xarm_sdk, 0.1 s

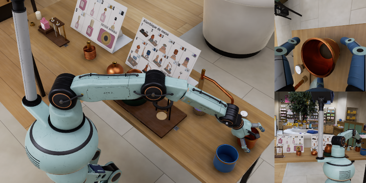R 527 -619 53, 48 -33 -81, -68 45 -58, 120, tips 0 -68 147, 59 34 146, -59 34 146. Base. Camera -460 -861 1307, 48 48 -73, 71 -71 0
arm.set_servo_cartesian([527.2, -619.2, 53.2, -144.5, -0.4, -123.7])
arm.set_gripper_position(719)
arm.move_thumb(0.0, -68.2, 146.6)
arm.move_index(59.0, 34.0, 146.4)
arm.move_middle(-58.9, 33.9, 146.4)
base.move(0.0, 0.0, 0.0)

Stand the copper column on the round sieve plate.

arm.set_servo_cartesian([527.1, -619.2, 53.3, -144.5, -0.4, -123.7])
arm.set_gripper_position(653)
arm.move_thumb(0.0, -62.2, 146.6)
arm.move_index(54.0, 31.0, 146.4)
arm.move_middle(-53.9, 30.9, 146.4)
